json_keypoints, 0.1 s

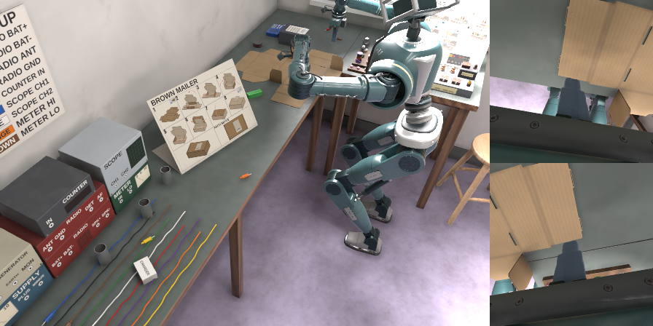R 423 -397 98, 1 1 -100, 0 -100 -1, 0. L 425 106 100, 0 -1 -100, -2 -100 1, 0. Base. Camera -77 1563 1083, 34 -64 -69, -89 -46 0
{"right": {"points": [422.0, -398.7, 218.2, 422.8, -387.5, 98.3, 422.8, -407.5, 98.1]}, "left": {"points": [425.6, 106.7, 220.0, 425.0, 95.6, 100.1, 425.4, 115.6, 99.9]}, "base": [0.0, 0.0, 0.000]}

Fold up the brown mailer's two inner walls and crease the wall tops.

{"right": {"points": [457.8, -426.2, 204.2, 459.0, -415.8, 84.2, 459.1, -435.8, 84.1]}, "left": {"points": [461.9, 133.2, 206.0, 461.6, 122.4, 86.0, 462.1, 142.7, 85.9]}, "base": [0.1, 0.0, 0.000]}
